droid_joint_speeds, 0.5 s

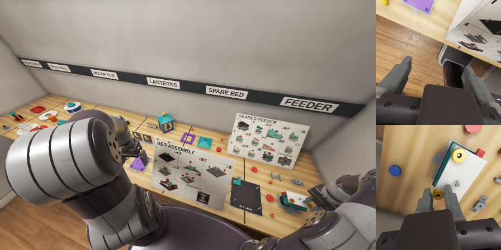R joints 44 28 29 88 0 36 -168, 354 -477 903, 0 0 -100, 83 56 0, 24. L joints 42 -12 13 129 0 50 -30, 235 348 1072, 1 1 -100, 21 -98 -1, 94. Torso joints 705. Base. Camera 20 24 1586, 69 22 -69, 30 -95 0

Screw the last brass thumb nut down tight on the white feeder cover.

[0.00, -0.01, 0.01, 0.01, 0.00, -0.02, 1.02, 0.99, 0.00, 0.00, 0.00, 0.00, 0.00, 0.00, 0.00, 0.00, 0.000, 0.000, 0.000, 0.000]
